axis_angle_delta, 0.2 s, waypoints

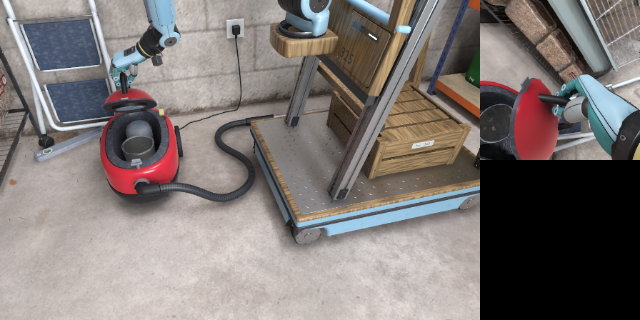R 840 -217 435, 25 -22 -94, 97 3 25, 4, tips 15 38 124, 23 56 125, 6 56 125, -10 40 66, -22 39 60. Camera 709 890 989, -18 -74 -65, -97 24 0

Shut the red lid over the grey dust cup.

position: 0.0 4.7 -5.0; rotation: -0.99 0.03 -0.15 6.7; gripper: 0.3; thumb: 0.0 0.0 0.0; index: 0.0 0.0 0.0; middle: 0.1 0.0 0.0; ring: 0.0 0.0 0.0; little: 0.1 0.0 0.0
